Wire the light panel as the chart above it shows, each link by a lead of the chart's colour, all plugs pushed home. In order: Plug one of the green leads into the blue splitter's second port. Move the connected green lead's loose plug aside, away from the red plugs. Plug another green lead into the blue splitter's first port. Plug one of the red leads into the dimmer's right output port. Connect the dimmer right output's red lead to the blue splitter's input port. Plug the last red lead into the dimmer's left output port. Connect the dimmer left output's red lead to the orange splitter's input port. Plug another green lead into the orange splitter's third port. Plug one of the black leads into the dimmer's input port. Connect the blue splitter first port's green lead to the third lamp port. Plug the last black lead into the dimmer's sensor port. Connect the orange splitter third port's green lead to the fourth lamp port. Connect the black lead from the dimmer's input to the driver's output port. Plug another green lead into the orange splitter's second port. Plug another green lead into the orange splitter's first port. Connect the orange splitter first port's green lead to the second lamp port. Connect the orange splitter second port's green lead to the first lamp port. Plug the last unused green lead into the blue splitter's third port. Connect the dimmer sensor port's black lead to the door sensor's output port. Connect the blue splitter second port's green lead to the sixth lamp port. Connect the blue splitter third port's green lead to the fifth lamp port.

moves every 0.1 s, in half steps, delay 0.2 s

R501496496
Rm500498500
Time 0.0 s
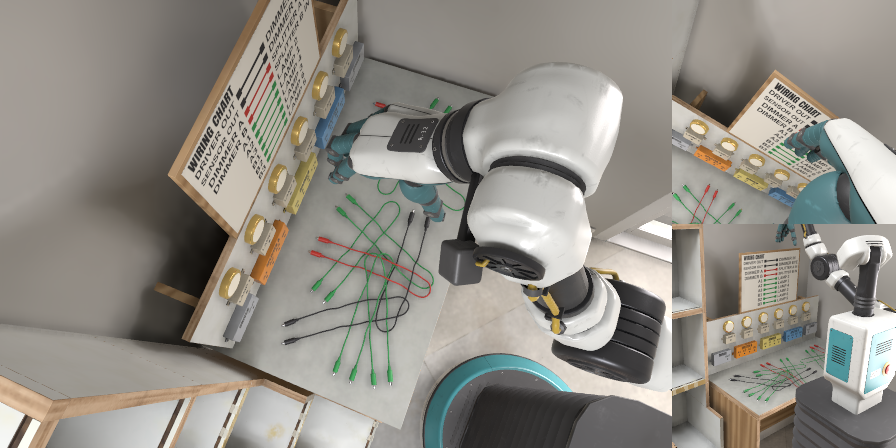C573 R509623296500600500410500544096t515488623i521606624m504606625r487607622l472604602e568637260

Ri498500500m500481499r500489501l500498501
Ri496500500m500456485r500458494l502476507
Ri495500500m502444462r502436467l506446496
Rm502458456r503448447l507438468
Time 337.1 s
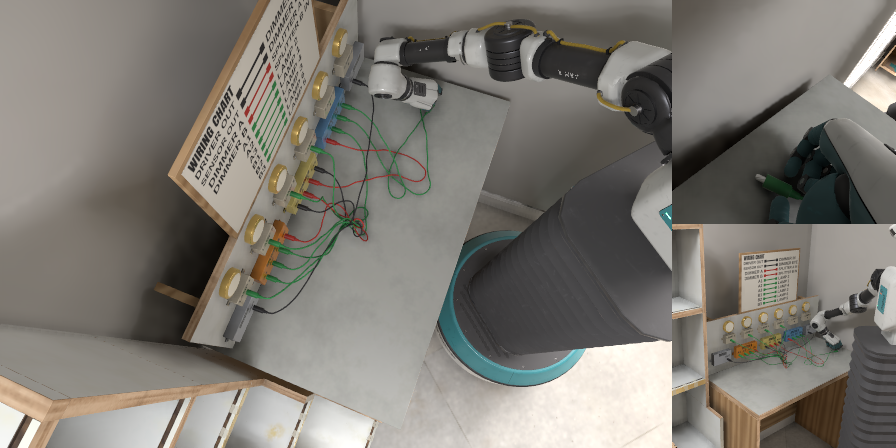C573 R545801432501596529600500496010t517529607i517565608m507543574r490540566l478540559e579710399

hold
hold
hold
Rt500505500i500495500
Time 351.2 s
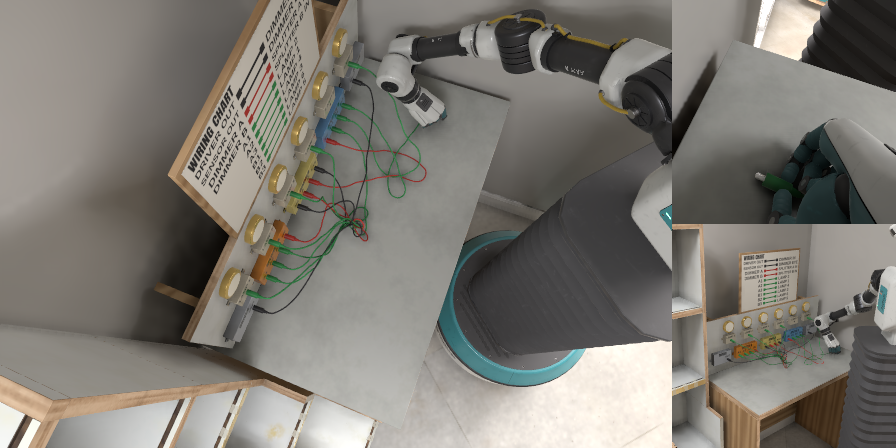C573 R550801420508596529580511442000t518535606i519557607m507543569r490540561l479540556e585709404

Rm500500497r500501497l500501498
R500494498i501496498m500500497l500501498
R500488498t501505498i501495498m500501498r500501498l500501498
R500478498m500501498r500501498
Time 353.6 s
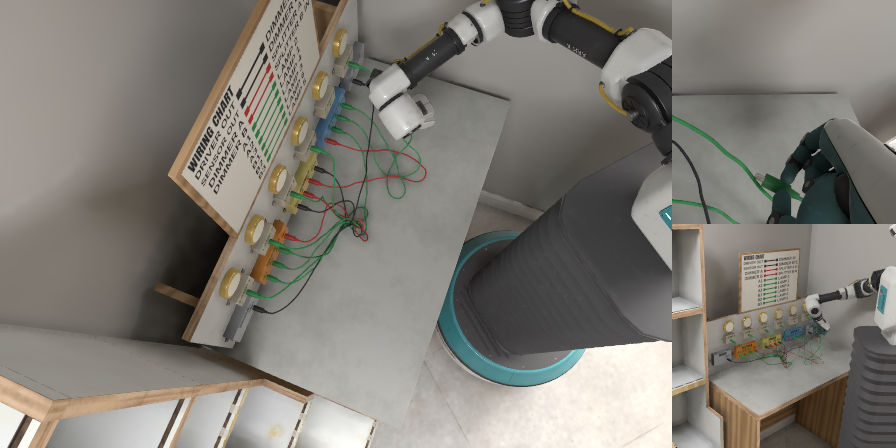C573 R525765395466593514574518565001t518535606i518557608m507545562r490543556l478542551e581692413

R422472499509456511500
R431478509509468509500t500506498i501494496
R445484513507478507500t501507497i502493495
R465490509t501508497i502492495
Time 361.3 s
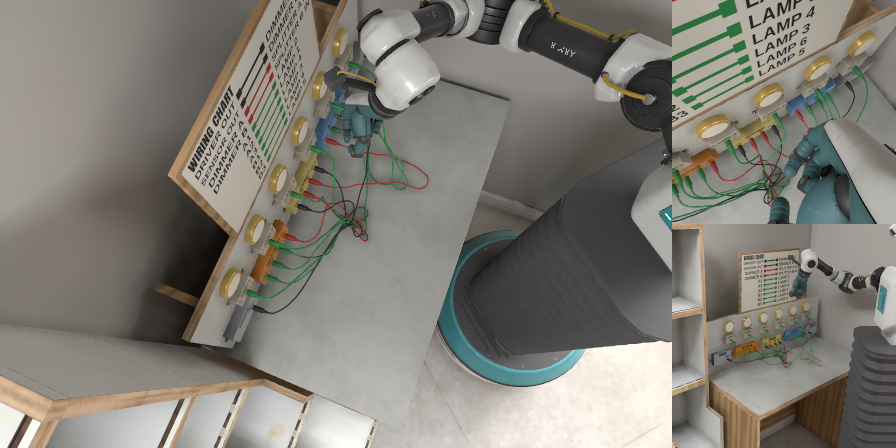C573 R498701347473581448477548585010t517529607i517565608m506543574r490540567l479539560e563684403

done
